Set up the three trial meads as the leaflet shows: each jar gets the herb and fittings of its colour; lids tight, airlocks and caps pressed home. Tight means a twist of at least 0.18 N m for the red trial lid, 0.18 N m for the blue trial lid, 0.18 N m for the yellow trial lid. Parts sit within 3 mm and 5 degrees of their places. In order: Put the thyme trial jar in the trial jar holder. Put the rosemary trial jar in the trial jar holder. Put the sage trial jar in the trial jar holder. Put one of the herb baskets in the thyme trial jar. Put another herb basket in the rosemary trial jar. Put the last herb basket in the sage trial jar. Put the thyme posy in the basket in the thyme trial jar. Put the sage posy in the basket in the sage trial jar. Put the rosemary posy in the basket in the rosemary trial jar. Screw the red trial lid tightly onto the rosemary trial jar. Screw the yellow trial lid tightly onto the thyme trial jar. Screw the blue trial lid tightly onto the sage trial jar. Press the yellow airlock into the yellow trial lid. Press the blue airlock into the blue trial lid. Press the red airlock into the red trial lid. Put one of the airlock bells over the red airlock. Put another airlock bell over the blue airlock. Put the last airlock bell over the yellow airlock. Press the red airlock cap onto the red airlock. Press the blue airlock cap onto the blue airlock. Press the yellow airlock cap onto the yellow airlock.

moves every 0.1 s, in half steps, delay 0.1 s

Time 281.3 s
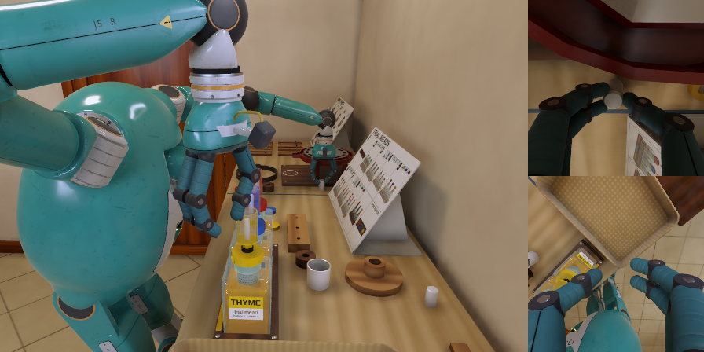C520 R487555358500600500435500424031t500475645i512524646m488524646e418512333 L553625590500600500600500494013t500514644i512485646m488484646e481549583

L491424476t500473486i500523490m500523490
L481420451t500473486
L473428431t500473485i500524489m500524489
L468438416
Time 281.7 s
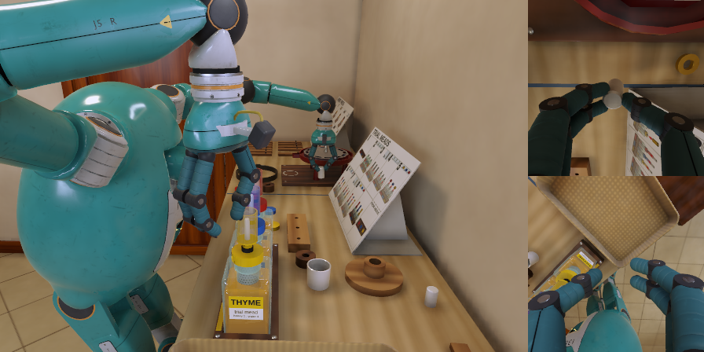C520 R487555358500600500435500424031t500475645i512524646m488524646e418512333 L550610583500600501600500494013t500514644i512485646m488484646e478542586

L467448412m500523490
L466450407t500474486
L466452407
L466452405
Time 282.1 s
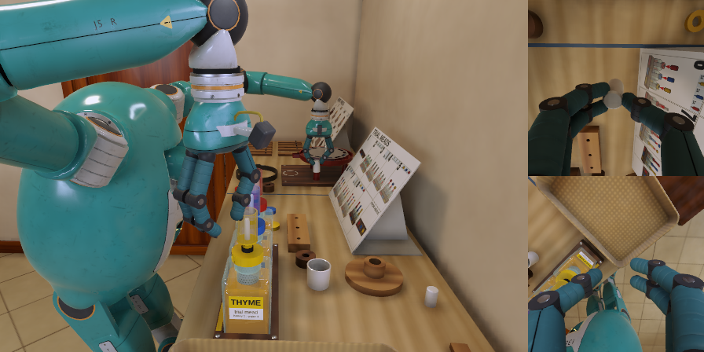C520 R487555358500600500435500424031t500475645i512524646m488524646e418512333 L543599564500600501600500494013t500514644i512485646m488484646e474535588

L466454407e504472491
L464456405
L466456407
L464456405
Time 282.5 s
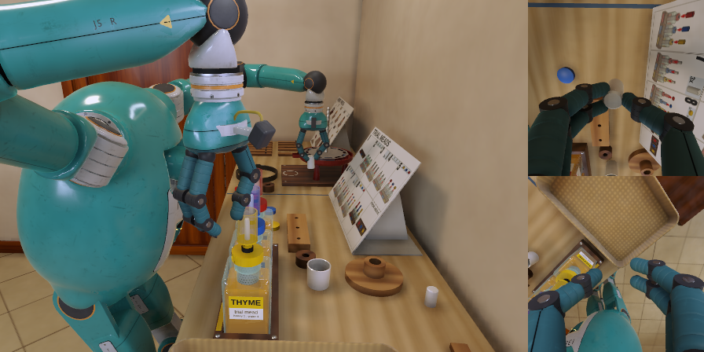C520 R487555358500600500435500424031t500475645i512524646m488524646e418512333 L536589543500600501600500494013t500514644i512485646m488484646e475529586

L466456407
L466458407
L466458405
L464458405
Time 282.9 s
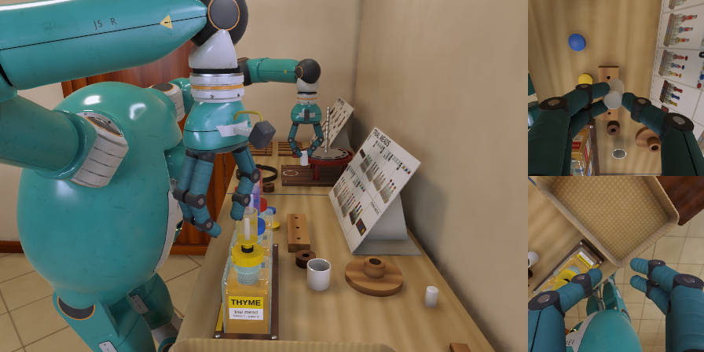C520 R487555358500600500435500424031t500475645i512524646m488524646e418512333 L528579522500600500600500494013t500514644i512485646m488484646e480526580

L464458405
L466460407e531468445
L466460405e533470439
L464460405e531472435
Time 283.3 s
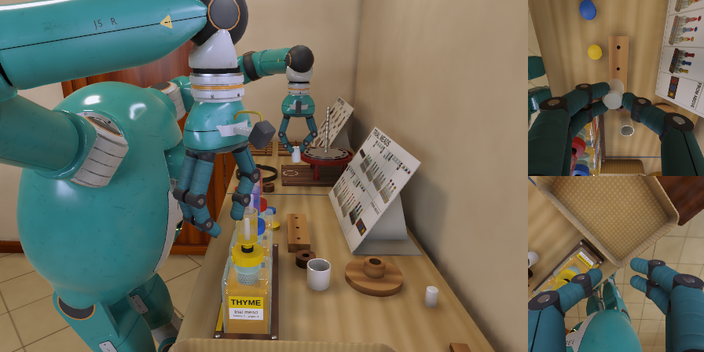C520 R487555358500600499435500424031t500475645i512524646m488524646e418512333 L521570502500600500600500494013t500514644i512485646m488484646e488520570

L464460405
L466458405
L466462405
L464462405
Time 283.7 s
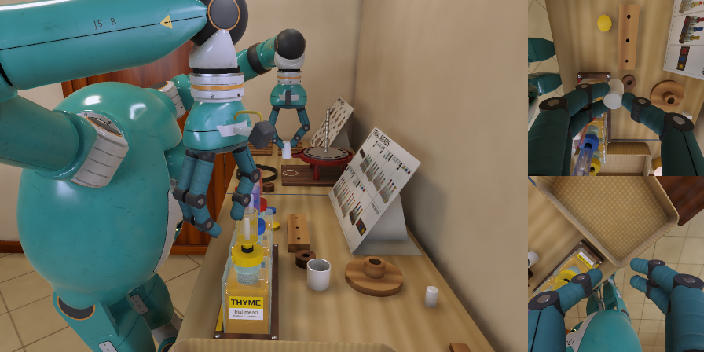C520 R487555358500600499435500424031t500475645i512524646m488524646e418512333 L512560478500600500600500494013t500514644i512485646m488484646e495513549

L462462403
L464464405
L464466405
L464466403
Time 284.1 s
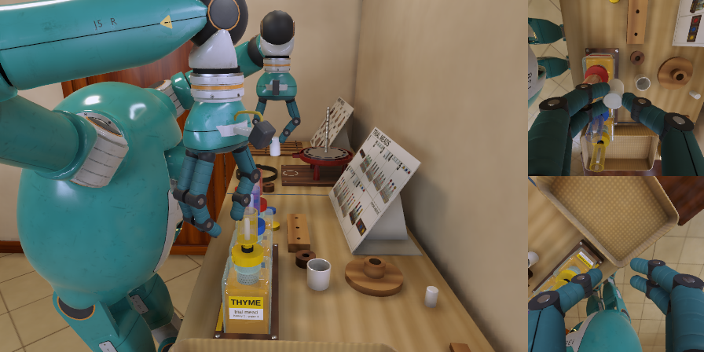C520 R487555358500600499435500424031t500475645i512524646m488524646e418512333 L505553459500600500600500494013t500514644i512485646m488484646e497508534

L464468403
L464474403t500475487
L464494405
L468516414
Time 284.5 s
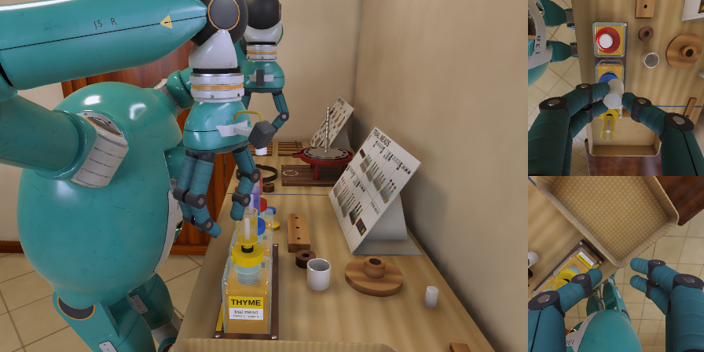C520 R487555358500600499435500424031t500475645i512524646m488524646e418512333 L497547438500600500600500494013t500514644i512485646m488484646e494503513

L482538447
L494550480
L500536498
L500512502
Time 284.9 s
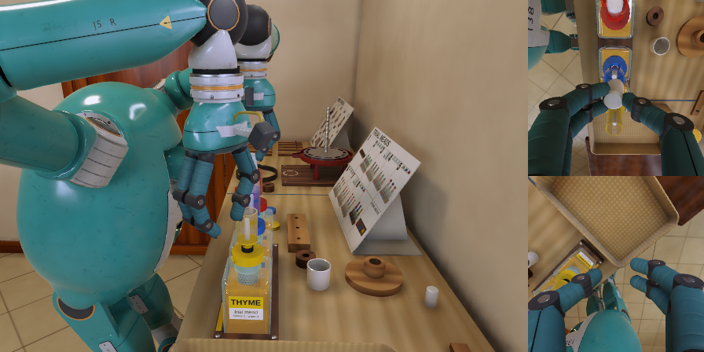C520 R487555358500600500435500424031t500475645i512524646m488524646e418512333 L494555428500600500600500494013t500514644i512485646m488484646e493506502

hold
L500500500
L502502500500500502500
L504516501498500508500
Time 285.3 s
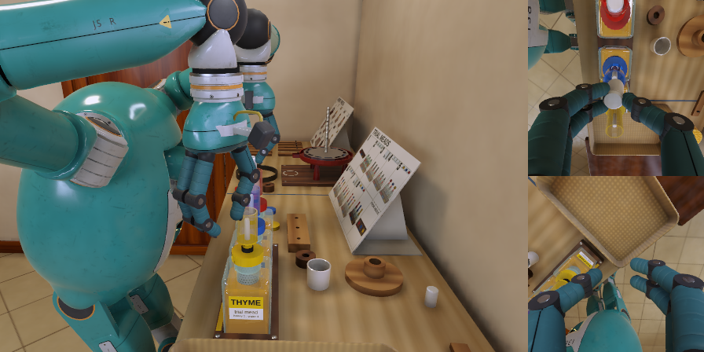C520 R487555358500600500435500424031t500475645i512524646m488524646e418512333 L494555428500600500600500494013t500514644i512485646m488484646e494506502

L504532499499500514500
L502542498500500512500
L500542498
L498534500
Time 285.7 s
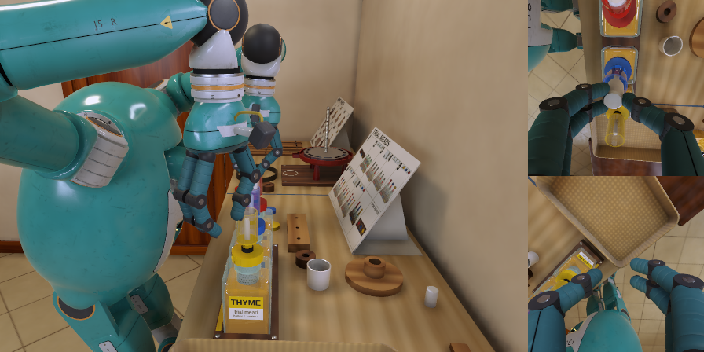C520 R487555358500600500435500424031t500475645i512524646m488524646e418512333 L494562428492600499600508494013t500514644i512485646m488484646e496511502

L498524502
L500514500
L502508500
L500504500
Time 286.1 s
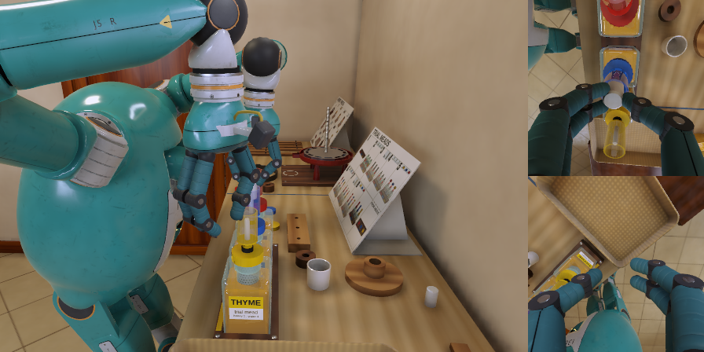C520 R487555358500600500435500424031t500475645i512524646m488524646e418512333 L494567428493600499600507494013t500514644i512485646m488484646e497514503

L500502500
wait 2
Lt500487495i500512496m500512496
Lt500499500i500501500m500501500
Lt500501500i500499500m500499500
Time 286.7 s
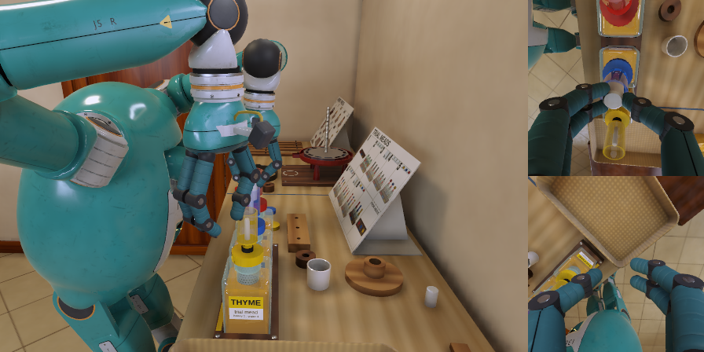C520 R487555358500600500435500424031t500475645i512524646m488524646e418512333 L494568428493600499600507494013t500514644i512485646m488484646e497514503

Lt500502500i500497500m500498500
Lt500503499i500496499m500497499
Lt500507500i500492500m500493500
Lt500509500i500492500m500491500
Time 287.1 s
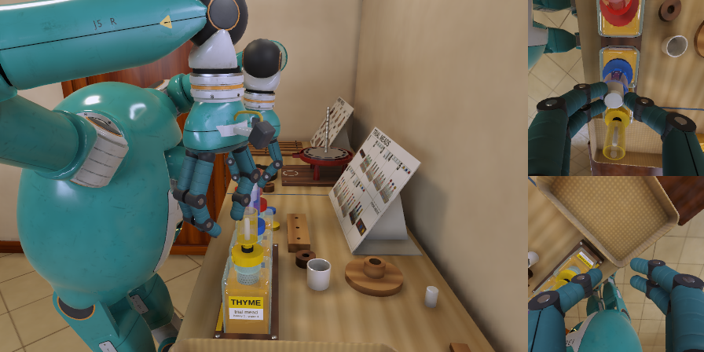C520 R487555358500600500435500424031t500475645i512524646m488524646e418512333 L494568428493600499600507494019t500518645i512482647m488482646e497514503

Lt500507500i500494500m500495500
Lt500503500i500498500m500498500
hold
hold
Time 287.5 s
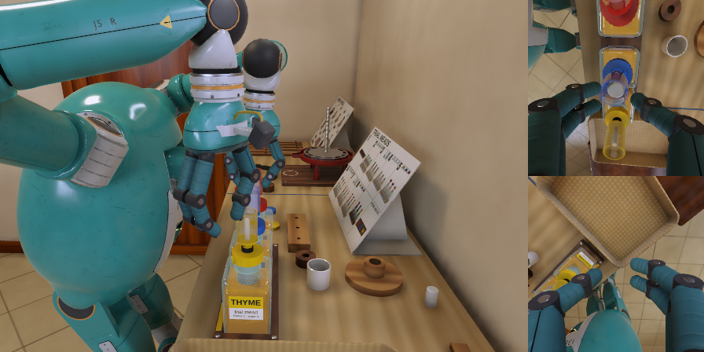C520 R487555358500600500435500424031t500475645i512524646m488524646e418512333 L494568428493600499600507494034t500526645i512475646m488475646e497514503

hold
hold
hold
L492498500t500510500i500491500m500491500
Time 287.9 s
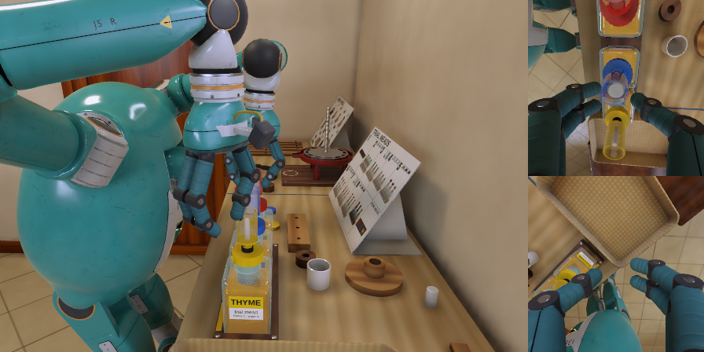C520 R487555358500600500435500424031t500475645i512524646m488524646e418512333 L494568428493600499600507494034t500526645i512475646m488475646e497514503

L482496500t500518500i500482500m500483500
L469496502t500525500i500475500m500475500
L461498502t500527500i500472500m500472500
L457500502t500527501i500474500m500471500
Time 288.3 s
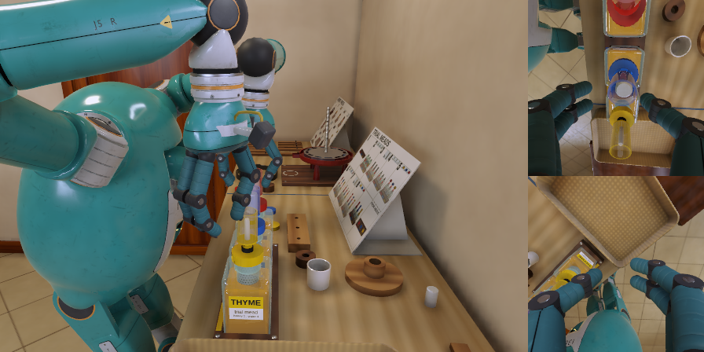C520 R487555358500600500435500424031t500475645i512524646m488524646e418512333 L491567428493600499600507494063t500541645i512461647m488461647e497513503

L455500501t500520501i500479500
L454500503t500512500i500487499m500488499
L458500504t500506499
L467500502m500498500
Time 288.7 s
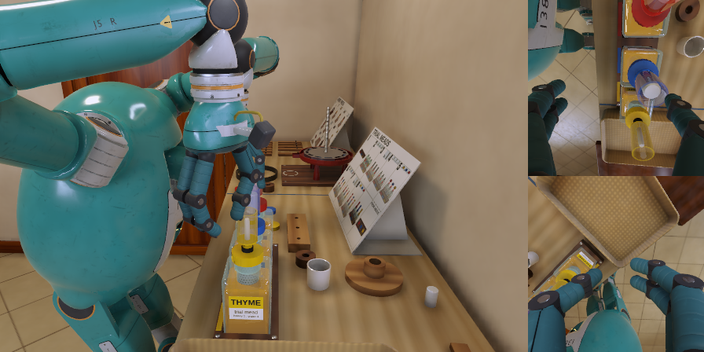C520 R487555358500600500435500424031t500475645i512524646m488524646e418512333 L480567429493600499600507494119t500569646i512432647m488433647e496510502

L478502500i500499500
L488508500
L496514501
Lt500499500
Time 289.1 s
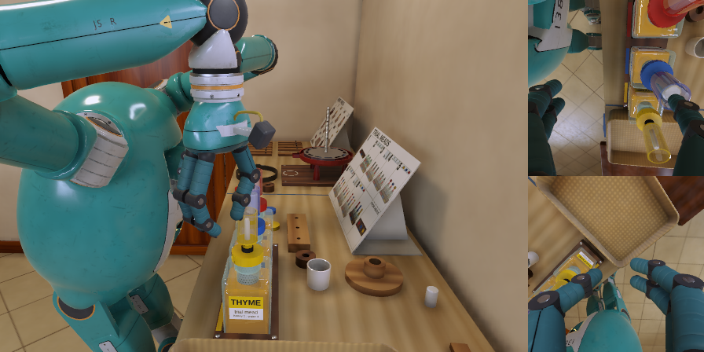C520 R487555358500600500435500424031t500475645i512524646m488524646e418512333 L475568429493600499600507494123t500571645i512431647m488431647e496510502

hold
hold
L500502498
L502506498
L502508500
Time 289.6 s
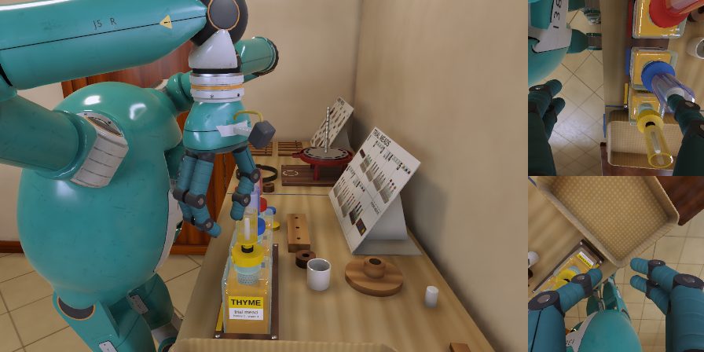C520 R487555358500600500435500424031t500475645i512524646m488524646e418512333 L475569429493600499600507494122t500570645i512431647m488431647e496511502

L500508500
L500510500
L500500500
Lt500499501
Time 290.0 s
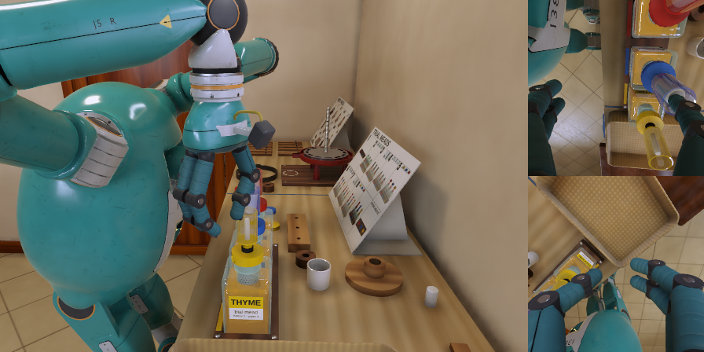C520 R487555358500600500435500424031t500475645i512524646m488524646e418512333 L476570429493600499600506494123t500571645i512431647m488431647e496511502

hold
hold
L500500500
hold
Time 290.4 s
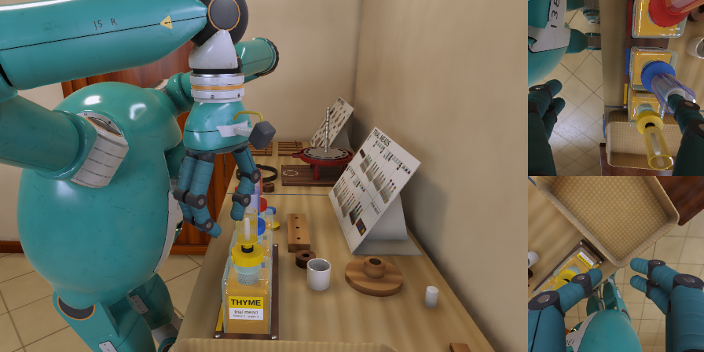C520 R487555358500600500435500424031t500475645i512524646m488524646e418512333 L476570429493600499600507494122t500570646i512431647m488431647e496511502

hold
L498500502
hold
L498502502
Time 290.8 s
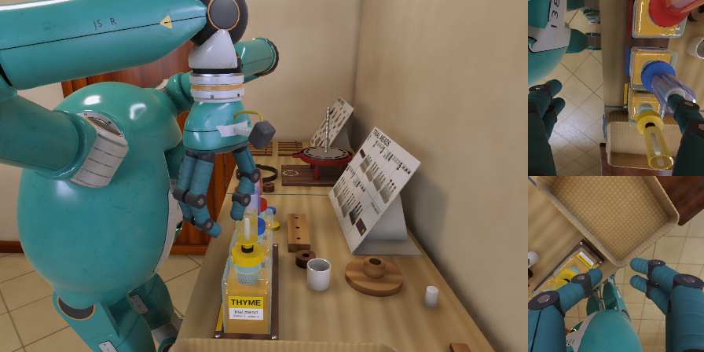C520 R487555358500600500435500424031t500475645i512524646m488524646e418512333 L476570429493600499600507494122t500570646i512431647m488431647e496511502

hold
hold
L500500500
L500496500
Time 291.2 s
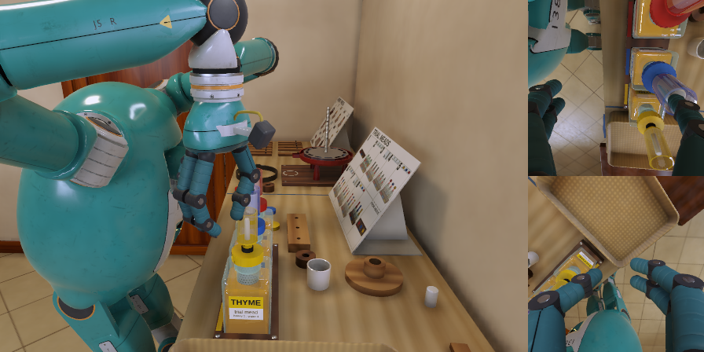C520 R487555358500600500435500424031t500475645i512524646m488524646e418512333 L475570429493600499600507494123t500571645i512431647m488431647e496511502

L500488500
L500480500
L498480500
hold
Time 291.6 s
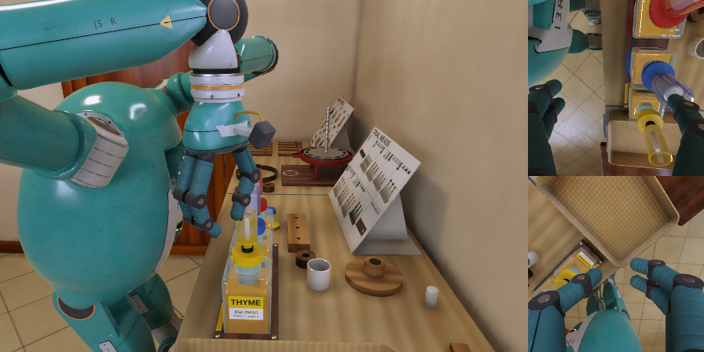C520 R487555358500600500435500424031t500475645i512524646m488524646e418512333 L475567429493600499600507494122t500570646i512431647m488431647e495509502

hold
L502500500
hold
hold
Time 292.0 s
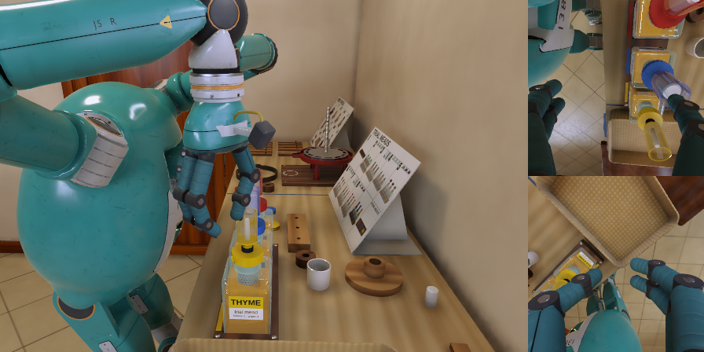C520 R487555358500600500435500424031t500475645i512524646m488524646e418512333 L475566429493600499600507494122t500570646i512431647m488431647e495509502

R511492506500492500500t500495500i500505500m500505500 L501482516
R524492513500482500500 L505464538500500498500
R544516523500474500500 L511464569
R561544531500470500500 L512474594
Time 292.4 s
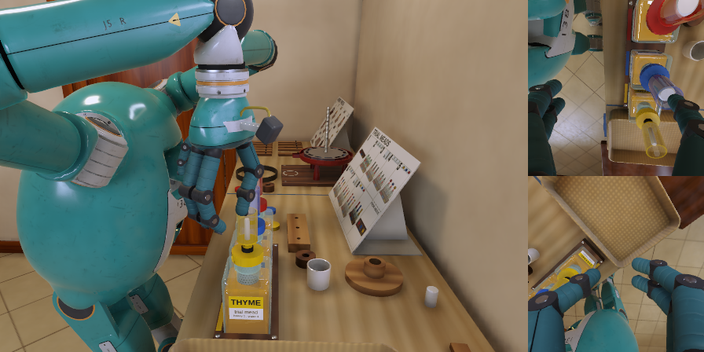C520 R490554359500600500442500418039t500471645i512528646m488528647e425516331 L476561435494600499600506494122t500570646i512431647m488431647e496506510

R569560534500466500500 L513482607500500498500
R567564534500466500500 L513484607
R565566533500466500500 L513486609
R565566533500466500500 L513486609
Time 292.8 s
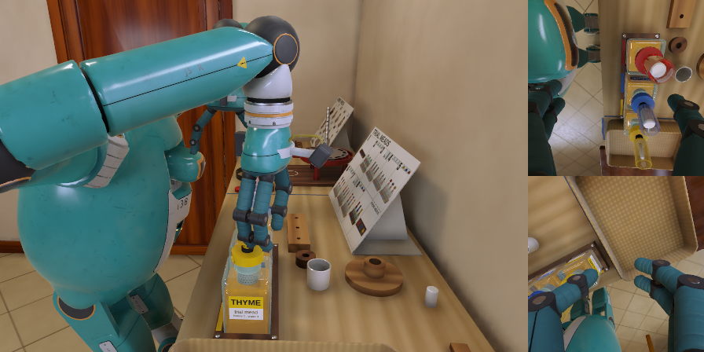C520 R503565366500600500461500408041t500470645i512529646m488529647e440525330 L478558455495600498600505494122t500570646i512431647m488431647e497506528

R563564533498466500500 L513488607502500498500
R563566531498466498500 L513488609
R563566531500466498500 L513488609
R563566533500466500500 L513488609
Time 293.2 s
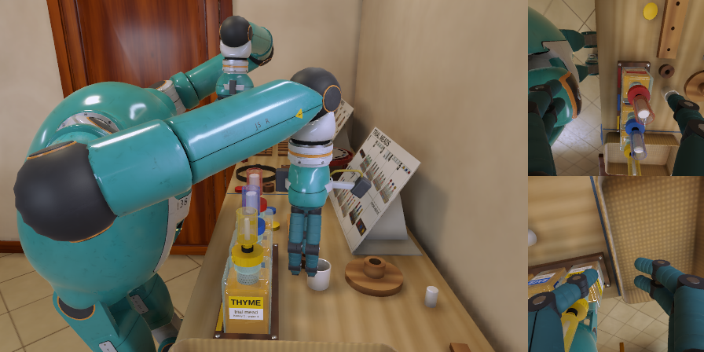C520 R519582374500600500490500401041t500470645i512529646m488529647e459540334 L481555481496600499600504494122t500570646i512431647m488431647e490509558

R563568533500466500500e557542530 L513488609502500498500
R561568531500466498500 L513488607
R558570528500466498500 L513488607500500498500
R550572526498468500500 L513490607e416516583
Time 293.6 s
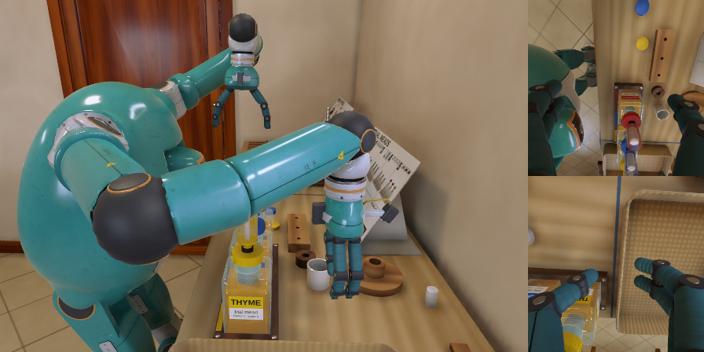C520 R532597381500600500516500401041t500470645i512529646m488529647e471549341 L484552505497600499600503494122t500570646i512431647m488431647e475513580

R533564517498474500500 L513490607502500498500e410510572
R517550507500480498500 L513490609502500498500
R506526501500490498500 L513490607
L513494607502500498500
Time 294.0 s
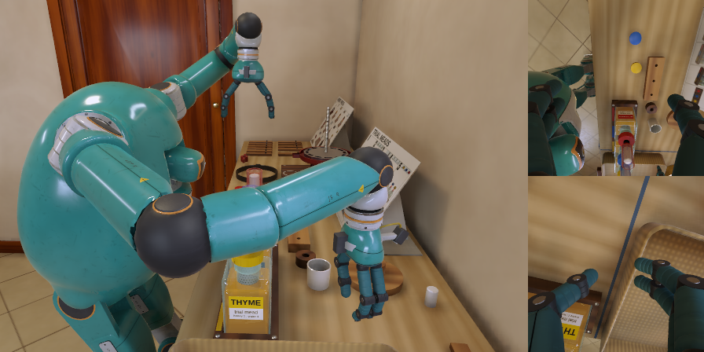C520 R538608384500600500533500405041t500470645i512529646m488529647e475554344 L486550526498600499600502494122t500570646i512431647m488431647e460515591

R500500500 L513492607
L513494607500500498500
L513498607501500496500
L514504603
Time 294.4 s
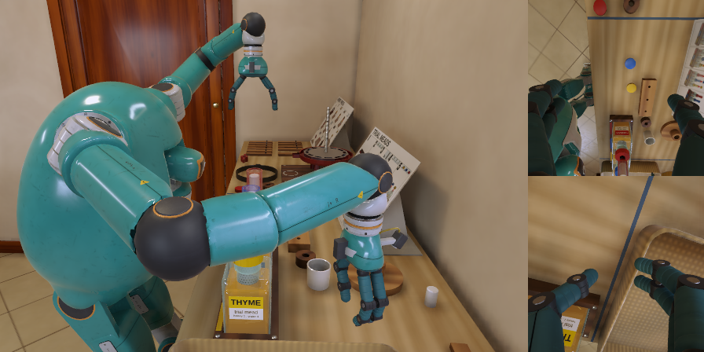C520 R538610384500600500534500406041t500470645i512529646m488529647e475555344 L489549550499600499600501494122t500570646i512431647m488431647e441518599

L509518575
L507532544
L504524519502500498500
hold
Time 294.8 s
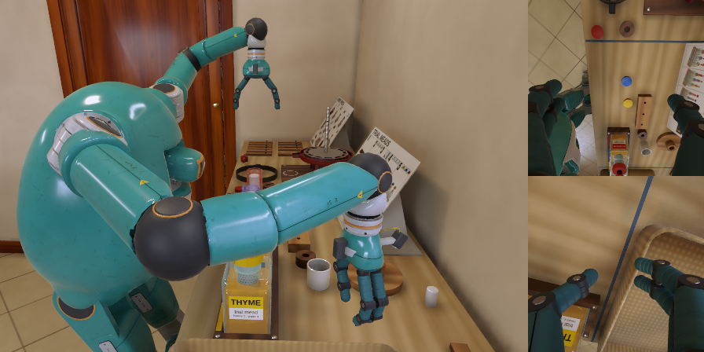C520 R538610384500600500533500406041t500470645i512529646m488529647e475555344 L491553567500600499600500494122t500570646i512431647m488431647e429518600

hold
hold
B500499503
B502494512
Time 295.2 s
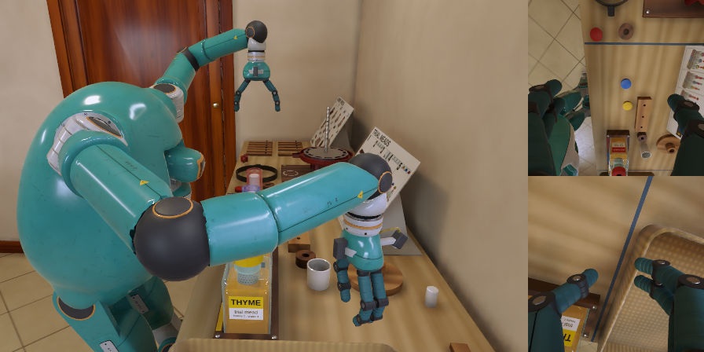C520 R538610384500600500533500406041t500470645i512529646m488529647e475555344 L491553567500600500600500494122t500570646i512431647m488431647e428518600

B504487524
B506481537
B507476548
B509472557
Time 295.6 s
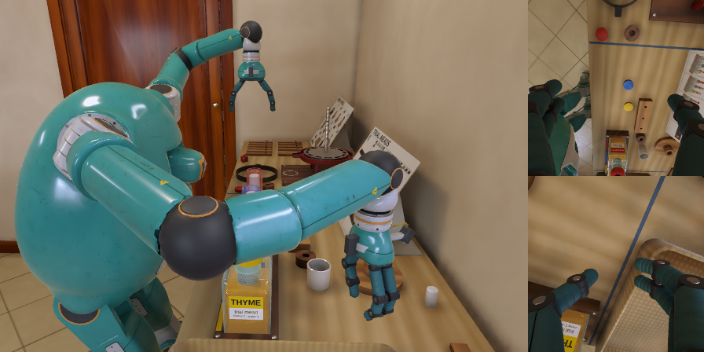C520 R545609388500600500540500408041t500470645i512529646m488529647e484555344 L485553568500600500600500501122t500570646i512431647m488431647e421518596

B510469562
B512466567
B512466567
B511467566
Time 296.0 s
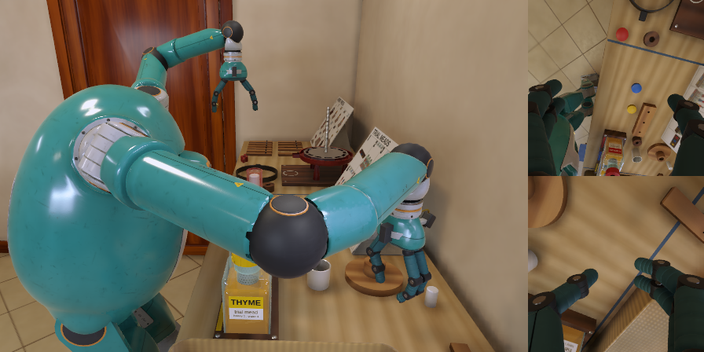C520 R561609401500600500556500417041t500470645i512529646m488529647e510555346 L470553566501600500598499519122t500570646i512431647m488431647e401518583

B510470561
B509473555
B508477547
B506482536
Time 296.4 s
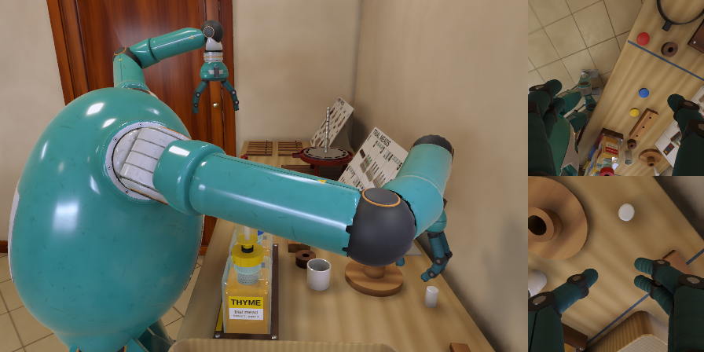C520 R576610416500600500571500429041t500470645i512529646m488529647e536555353 L455553562501600500593499538122t500570646i512431647m488431647e384518565

B503488524
B501495511
hold
hold
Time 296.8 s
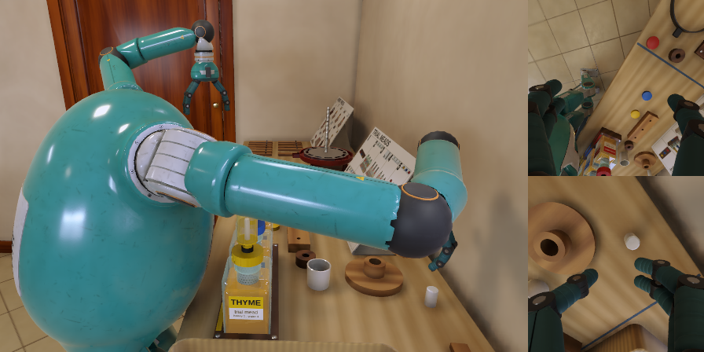C520 R581610424500600500576500435041t500470645i512529646m488529647e546555358 L449553559500600500589500545122t500570646i512431647m488431647e378518557

hold
hold
hold
hold
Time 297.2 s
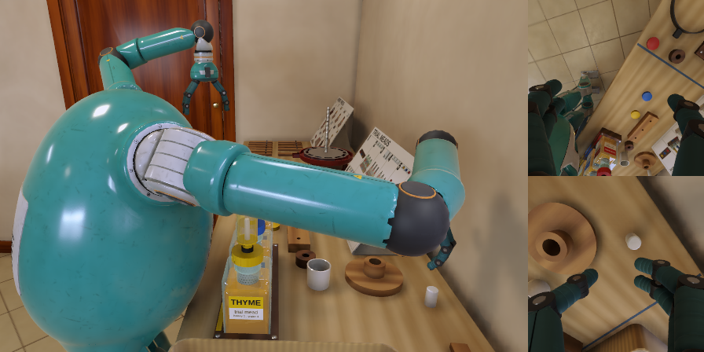C520 R581610424500600500576500435041t500470645i512529646m488529647e546555358 L449553559500600500589500545122t500570646i512431647m488431647e378518557

hold
R506482499
R517470497
R538494495
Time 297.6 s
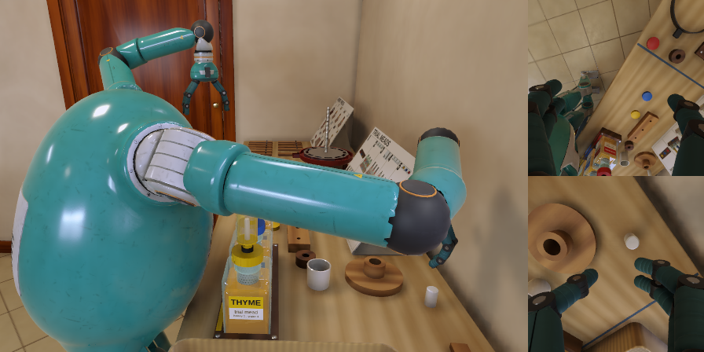C520 R582607424500600500576500435041t500470645i512529646m488529647e546555358 L449553559500600500589500545122t500570646i512431647m488431647e378518557

R552534494
R539550498
R516546499
R502528498
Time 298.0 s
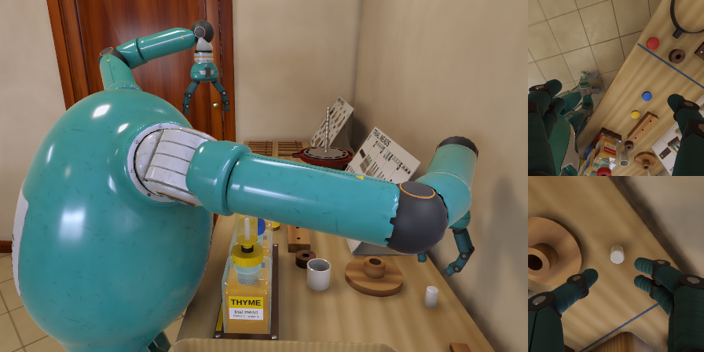C520 R590615423499600500576500435041t500470645i512529646m488529647e547558362 L449553559500600500589500545122t500570646i512431647m488431647e378518557

hold
R500500500
hold
R500504502
R500524502
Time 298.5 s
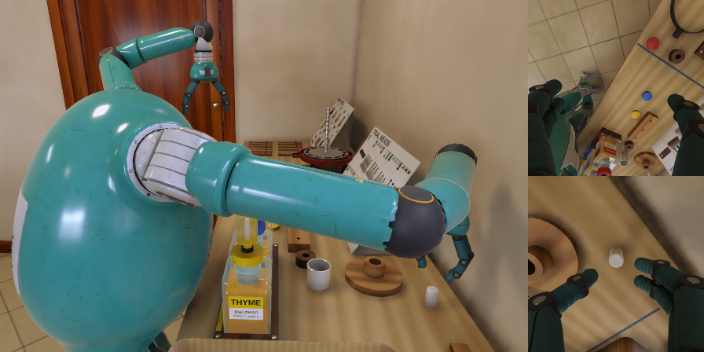C520 R590616423500600500576500435041t500470645i512529646m488529647e547558362 L449553559500600500589500545122t500570646i512431647m488431647e378518557

R499544504500498500500
R499550504
R502544500
R500532500
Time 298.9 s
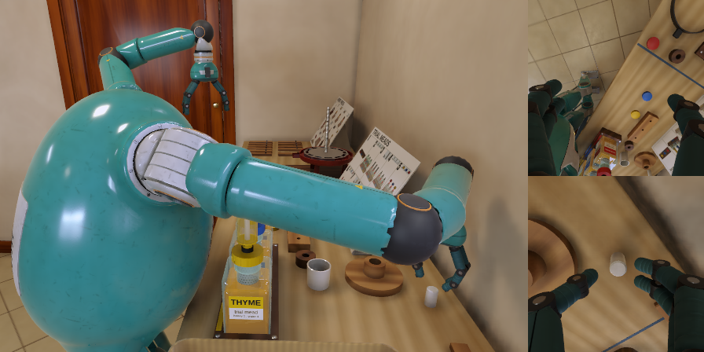C520 R590623423500600500576500435041t500470645i512529646m488529647e547562363 L449553559500600500589500545122t500570646i512431647m488431647e378518557

R500522500
hold
hold
R500500500
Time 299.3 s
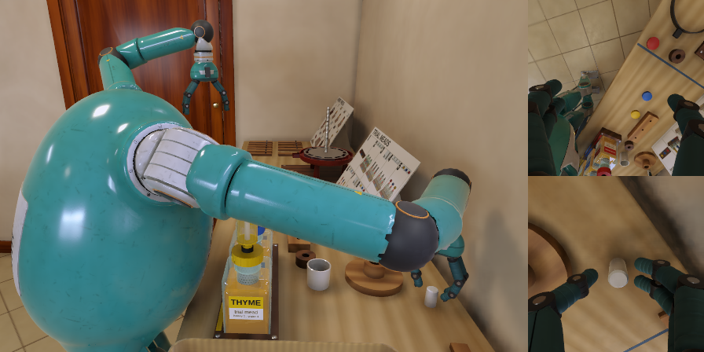C520 R590629423500600500576500435041t500470645i512529646m488529647e546564363 L449553559500600500589500545122t500570646i512431647m488431647e378518557

hold
Rt500503500i500496500m500496500
Rt500511500i500489500m500488500
Ri500489500
Rt500511500i500488500m500488500
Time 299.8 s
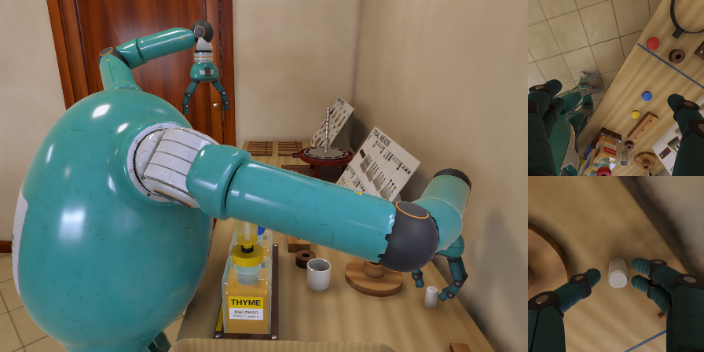C520 R590629423500600500576500435026t500478645i512521646m488521647e546564363 L449553559500600500589500545122t500570646i512431647m488431647e378518557

Rt500502499i500498499m500498499
Rt500512496i500491497m500490497
Rt500523489i500484493m500482492
Rt500529484i500478490m500476489
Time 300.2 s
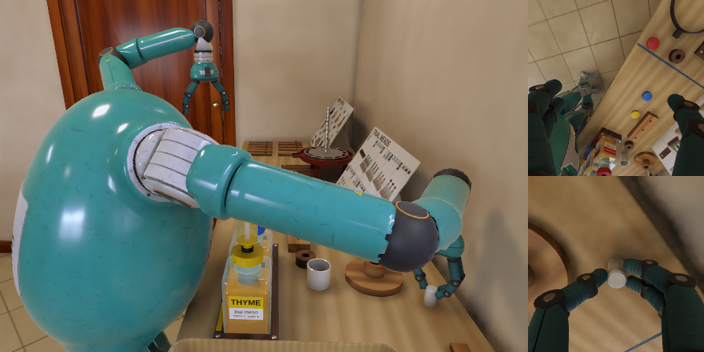C520 R590629423500600500576500435013t500485644i512512644m488518646e546564363 L449553559500600500589500545122t500570646i512431647m488431647e378518557

R500494500t500526486i500484493m500474488
R500472500t500524487i500487494m500473488
R498444502t500517492i500494498m500477490
R488420508t500516493i500498500e505460495
